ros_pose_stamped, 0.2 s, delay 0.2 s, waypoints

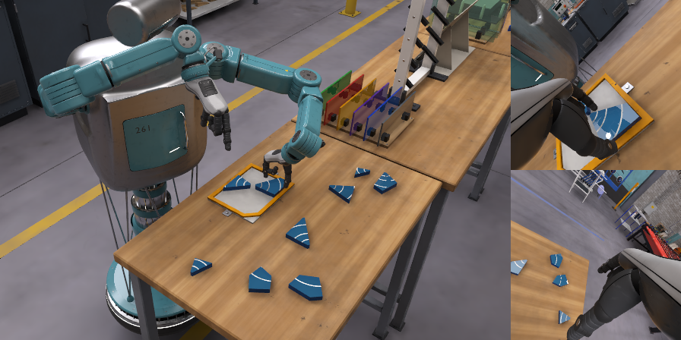R 485 16 372, 0 0 -100, 100 0 0, 72, tips 15 -12 123, 15 106 124, 6 44 75. L 385 281 56, 0 0 -100, 95 32 0, 41, tips 15 -8 124, 15 -85 126, 6 -43 69. Base. Camera 1354 -453 1028, -66 44 -61, 54 84 3
right_pose: {position: {x: 0.4848, y: 0.0162, z: 0.3724}, orientation: {x: -0.707, y: -0.707, z: 0.001, w: 0.001}}
right_gripper: {position: 0.0720}
right_thumb: {thumb_x: 0.0151, thumb_y: -0.0123, thumb_z: 0.1230}
right_index: {index_x: 0.0155, index_y: 0.1055, index_z: 0.1238}
right_middle: {middle_x: 0.0061, middle_y: 0.0439, middle_z: 0.0746}
left_pose: {position: {x: 0.3852, y: 0.2805, z: 0.0563}, orientation: {x: -0.582, y: -0.813, z: -0.001, w: 0.001}}
left_gripper: {position: 0.0412}
left_thumb: {thumb_x: 0.0154, thumb_y: -0.0079, thumb_z: 0.1243}
left_index: {index_x: 0.0150, index_y: -0.0849, index_z: 0.1256}
left_middle: {middle_x: 0.0062, middle_y: -0.0433, middle_z: 0.0692}
base: {forward: 0.0000, left: 0.0000, turn_left: 0.000}

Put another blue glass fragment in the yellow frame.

right_pose: {position: {x: 0.4846, y: 0.0161, z: 0.3725}, orientation: {x: -0.707, y: -0.707, z: 0.000, w: 0.000}}
right_gripper: {position: 0.0718}
right_thumb: {thumb_x: 0.0150, thumb_y: -0.0120, thumb_z: 0.1231}
right_index: {index_x: 0.0157, index_y: 0.1056, index_z: 0.1242}
right_middle: {middle_x: 0.0062, middle_y: 0.0440, middle_z: 0.0738}
left_pose: {position: {x: 0.4220, y: 0.2714, z: 0.0582}, orientation: {x: -0.281, y: -0.960, z: -0.002, w: 0.000}}
left_gripper: {position: 0.0419}
left_thumb: {thumb_x: 0.0153, thumb_y: -0.0079, thumb_z: 0.1243}
left_index: {index_x: 0.0150, index_y: -0.0851, index_z: 0.1256}
left_middle: {middle_x: 0.0063, middle_y: -0.0434, middle_z: 0.0737}
